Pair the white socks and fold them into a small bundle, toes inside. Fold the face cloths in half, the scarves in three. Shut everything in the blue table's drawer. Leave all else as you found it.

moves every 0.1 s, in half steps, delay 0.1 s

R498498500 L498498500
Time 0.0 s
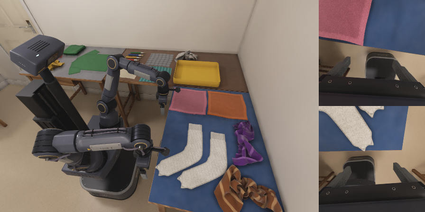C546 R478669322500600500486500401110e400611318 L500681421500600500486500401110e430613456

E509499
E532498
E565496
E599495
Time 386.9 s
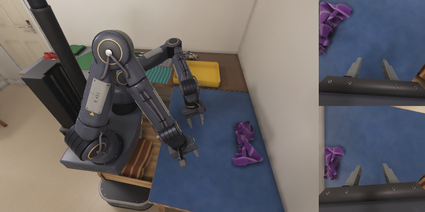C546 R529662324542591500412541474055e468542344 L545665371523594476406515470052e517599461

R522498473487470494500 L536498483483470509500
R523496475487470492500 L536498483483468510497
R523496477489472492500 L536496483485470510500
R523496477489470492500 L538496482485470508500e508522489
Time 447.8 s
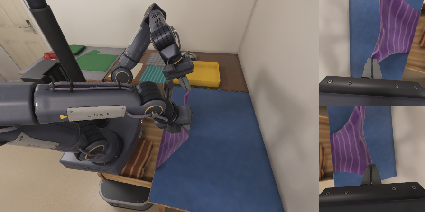C546 R522610328550583524587454481002e423535292 L528604372544589486413546519001e494557458

R541514492499500496500 L539516492497500494500
R541514490497500494500 L539514490497500494500
R539514490497500494500 L539514492499500494500
R541514490499500494500 L539514490499500494500
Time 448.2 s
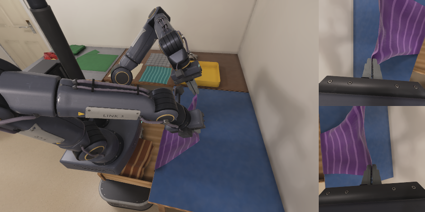C546 R531613326552582523585451482002e431533298 L537607370548587484415550518001e498560456

R541516492499500494500 L539516492499500494500
R541516492499500494500 L539516492499500494500e523520491
R539516492499500494500 L539516492499500494500
R539516490499500494500 L539516490497500494500
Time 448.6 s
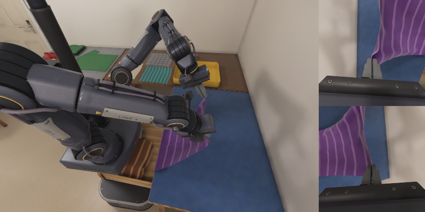C546 R540617325555580523583448482002e440533302 L546611369551585484417553518001e502563455

R539516490499500494500 L539516490497500494500
R539516490499500494500 L539518490499500494500
R541516490499500494500 L539518492499500494500
R539516490499500494500 L537516493499500494500e521522491
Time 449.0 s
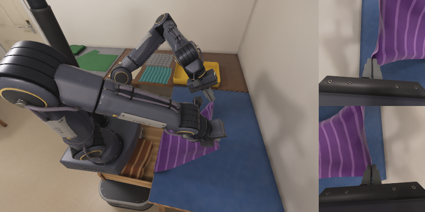C546 R549621323558578522581445483002e449534303 L555615367554583483419556517001e506566452

R539516492499500492500 L537516491499500494500
R539516492 L539518490499500494500
R541516490499502494500 L539518492499500494500
R541514490499500492500 L539516492497500494500
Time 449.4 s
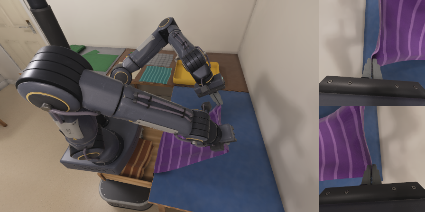C546 R558625321561576522579441483002e457537303 L563619365557581483421559517001e510571450

R541516492497500492500 L539516490497500492500
R539516490497500492500 L539516490499500492500e519524489
R539514492499500492500 L539516490499500492500
R539514490499500492500 L539516492499500492500
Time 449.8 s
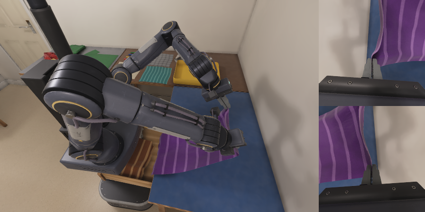C546 R567628319565573520576437484002e465541301 L572623363560578482424563516001e513575448

R541514490499500492500 L539516492499500492500
R541514492499500492500 L539516492499500492500
R541514490499500492500 L539516490497500490500
R537514491499500492500 L537514491497500492500e517526490
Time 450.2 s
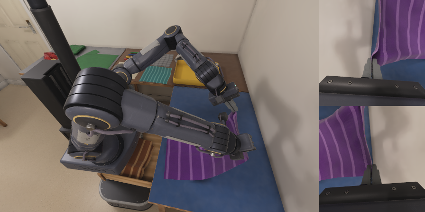C546 R576632317569570520573433484002e472546298 L581627361565574481428567516001e516578445

R533512493499500492500 L531512493499500494500e515524490
R527510494499500494500 L525510494499500494500e511520492
R521506495497500494500 L522508497499500494500
R516504496 L516506498499500496500
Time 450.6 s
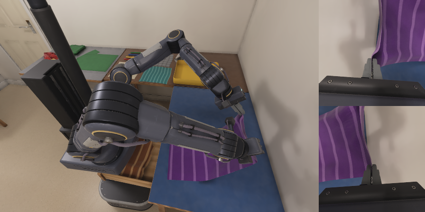C546 R583635315572567520570430485002e477550296 L588630359568571480431570515001e518582443

R512504498499500496500 L512504498
R506502499 L506502499500500498500
hold
L498498500
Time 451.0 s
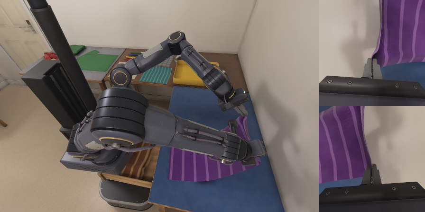C546 R585636314573566519568428485002e479551295 L590631359569570480432572515001e519583442

hold
hold
hold
L498496500
R496492501 L496490501
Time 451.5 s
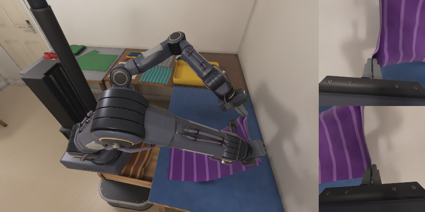C546 R585636315573566519568428485002e479551295 L590631359569570480432572515001e519583442

R494482503 L492482501
R490472503500500502500 L488474502500500502500
R488466504e486478528 L486466502
R484458504500500502500e480476531 L484458502500500502500
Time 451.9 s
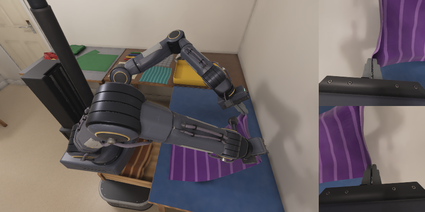C546 R584631315572566519569429485002e476548298 L589626359568570480431571515001e518580443

R483452507501500504500e476474528 L480452503501500504500
R480448505 L480448503
R480446505501500504500 L480446505501500504500
R479450505 L479448505e490484503
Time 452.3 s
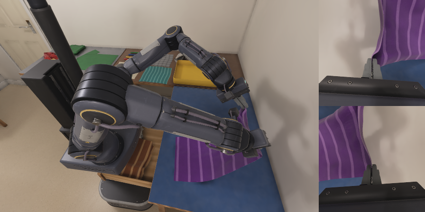C546 R580621316571568520571431485002e470542303 L585616360566572480429569515001e515575443

R479450507501500504500 L479448505500500502500
R477450505 L476450503501500504500
R475448506500500502500 L476448503
R473450506500500502500 L474450504500500502500
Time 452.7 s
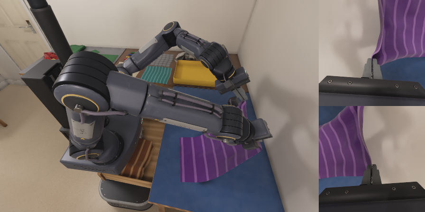C546 R576610317569569520572433484002e463538305 L581605361565574481428567516001e512570444

R473450506500500502500 L473450506500500502500
R475452506500500502500 L473452506500500502500
R475452506501500504500 L475450506500500502500e488484500
R473450506 L475450506501500504500e490488499
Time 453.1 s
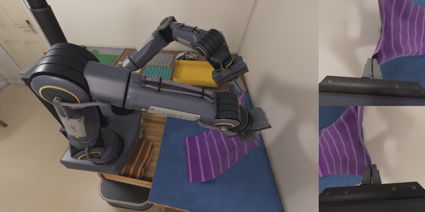C546 R571600318568571520574434484002e456535306 L575595362564575481427566516001e509565444

R473450506500500502500 L475450508e490484497
R475450508500500502500 L475450508500500502500
R477450505 L477450505500500502500
R479450505500500502500 L478450503
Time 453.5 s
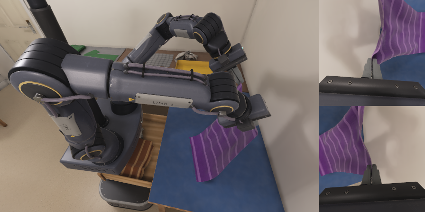C546 R566590319567572520575435484002e449533306 L571585363562576481425565516001e506561444

R479448505 L478448503
R480452505 L480452505
R482456505 L482454505e493490493
R486462504 L484462504
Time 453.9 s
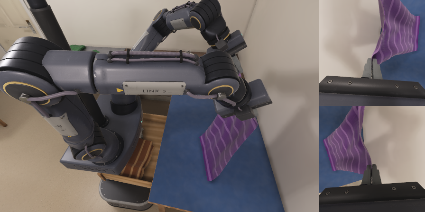C546 R562580320566572520575436484002e445532305 L567575364562576481425565516001e503558443

R488466504 L488468504
R488470504 L488472504
R490476503 L490476501
R492482501 L492482501
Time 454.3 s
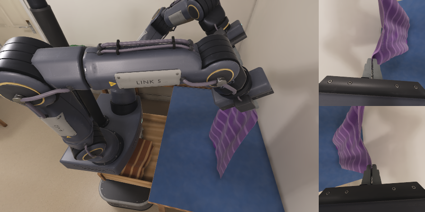C546 R560574321566572520575436484002e443532305 L565569364562576481425565516001e501556442

R494486501 L494488501
L496492501
hold
hold
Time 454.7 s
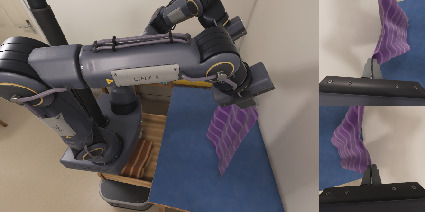C546 R560573321566572520575436484002e442532305 L565567364562576481425564516001e501555441

hold
hold
B498500500
B491499500
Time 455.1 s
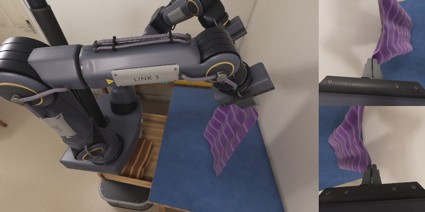C546 R560573321566572520575436484002e442532305 L565568364562576481425564516001e501555441

B479498500
B467497500
B456496500
B448495500
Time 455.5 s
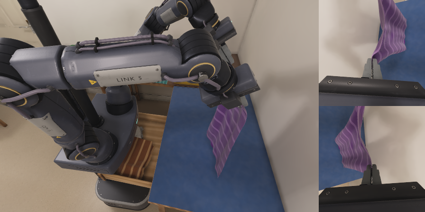C546 R547573321566572520575436484002e429532305 L552567365562576481425564516001e488555442

B442494500
B435494500
B432494500
B432494500
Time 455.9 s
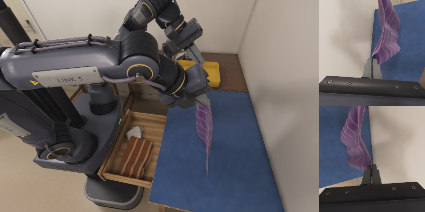C546 R521573323566572520575436484002e403532307 L525567366562576481425565516001e462555443

B433494500
B436494500
B441494500
B450495500
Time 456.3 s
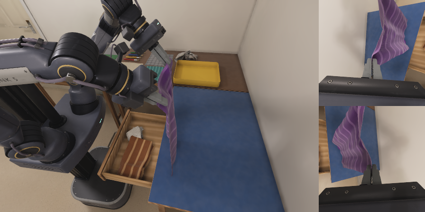C546 R494572324566572520575436484002e377532308 L498567368562576481425565516001e435555444

B458496500
B468497500
B481498500
B492499500
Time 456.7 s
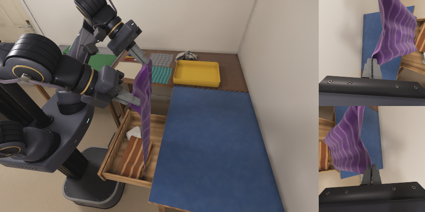C546 R479572325566572520575436484002e363532309 L484567368562576481425565516001e421555445

hold
hold
hold
hold
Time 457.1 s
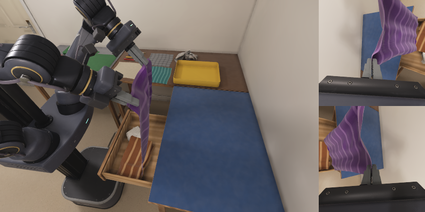C546 R480573325566572520575436484002e363532309 L485568368562576481425564516001e421555445

hold
hold
hold
hold
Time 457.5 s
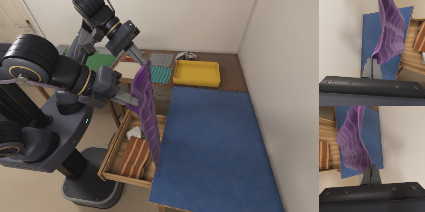C546 R480573325566572520575436484002e362532309 L485568368562576481425564516001e421555445

hold
hold
hold
hold
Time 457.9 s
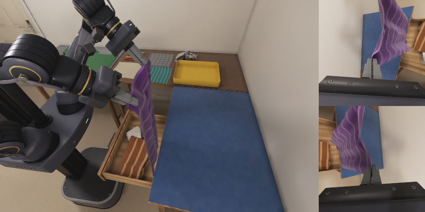C546 R480573325566572520575436484002e362532309 L485568368562576481425564516001e421555445

hold
hold
hold
hold
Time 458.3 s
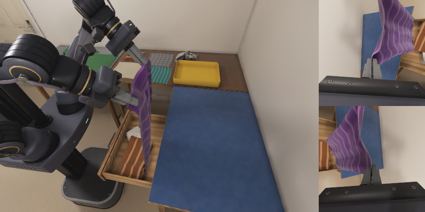C546 R480573325566572520575436484002e362532309 L485568368562576481425564516001e421555445

hold
hold
hold
hold
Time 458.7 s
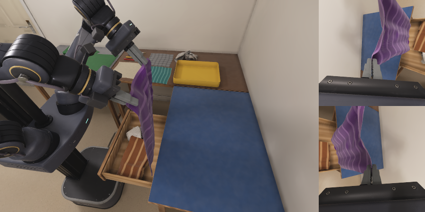C546 R480573325566572520575436484002e362532309 L485568368562576481425564516001e421555445

hold
hold
hold
hold
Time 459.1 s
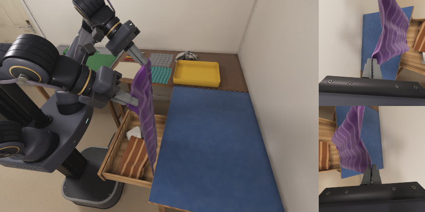C546 R480573325566572520575436484002e362532309 L485568368562576481425564516001e421555445

hold
hold
hold
hold
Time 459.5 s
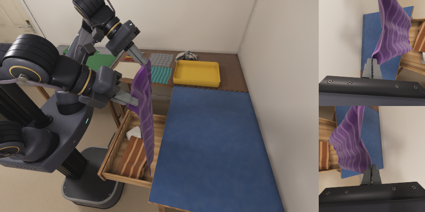C546 R480573325566572520575436484002e362532309 L485568368562576481425564516001e421555445

hold
hold
hold
hold
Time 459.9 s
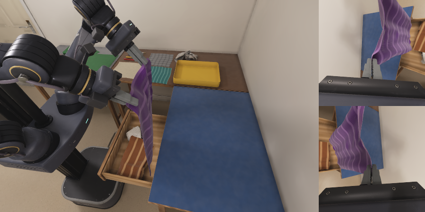C546 R480573325566572520575436484002e362532309 L485568368562576481425564516001e421555445

hold
hold
hold
hold
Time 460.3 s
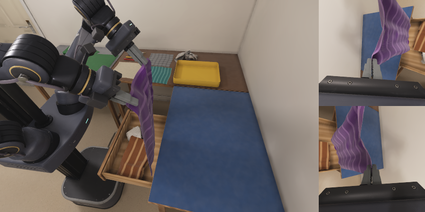C546 R480573325566572520575436484002e362532309 L485568368562576481425564516001e421555445

hold
hold
hold
hold
hold
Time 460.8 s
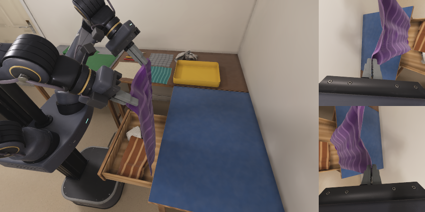C546 R480573325566572520575436484002e362532309 L485568368562576481425564516001e421555445

hold
hold
hold
hold
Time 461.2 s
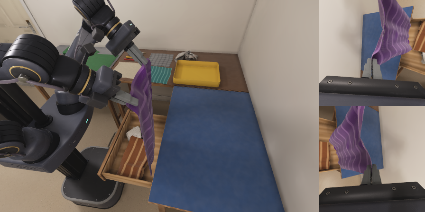C546 R480573325566572520575436484002e362532309 L485568368562576481425564516001e421555445

hold
hold
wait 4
R494500501 L498500500
R490504501500502500500 L498504502500502502500
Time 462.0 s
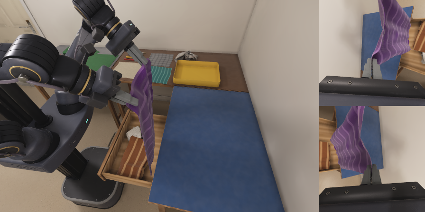C546 R480573325566572520575436484002e362532309 L485568368562576481425564516001e421555445

R486508500500502502500 L498508502
R484510500501502504500 L499510504500504502500
R480516499501504504500 L501516504501504504500
R478520501503506504500 L501520504503504506500
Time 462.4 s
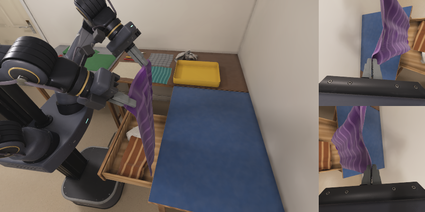C546 R477575325565573520576437482002e360532308 L485570369560577480425563518001e421556446

R478526501503506506500 L500526502503506506500
R482532499501506506500 L502532502503506506500
R488536500501504506500 L502536502501506506500
R494538501501504506500 L502538502501504506500
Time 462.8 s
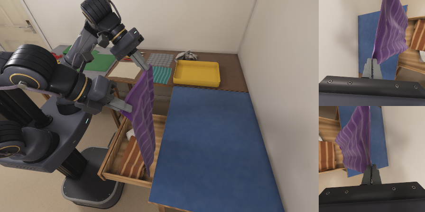C546 R474581325563575518577440478002e358532307 L486576369556580479423560522001e423558447

R498538500503502506500 L502538500501502506500e515518504
R498538500503502504500 L502538500503502504500e516520502
R496538501501502504500 L502538500503502504500
R496538501501502506500 L500538500503502504500
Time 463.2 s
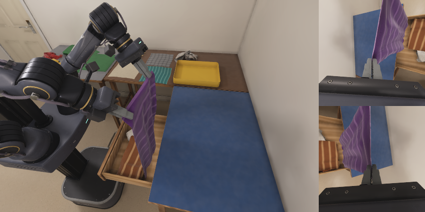C546 R474589325561577518579443476002e361532308 L487584369553582479421557524001e426562449

R496538501 L500538500501500506500
R498538500503502504500 L500538500501502506500
R496538501503502504500 L500538500
R496538501501502506500 L496538501501502504500
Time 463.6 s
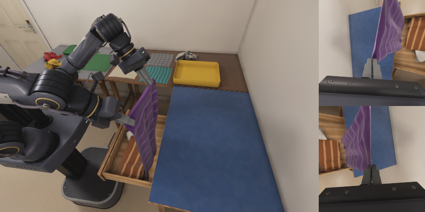C546 R473598325558579518581446474002e363532309 L487592369549585479419553525001e427564450

R492538501501500506500 L492536501503500506500e511516505
R488536504 L488534504e511516505
R479526505503500504500 L479526505501498504500
R469516509501498506500 L467516509501498504500
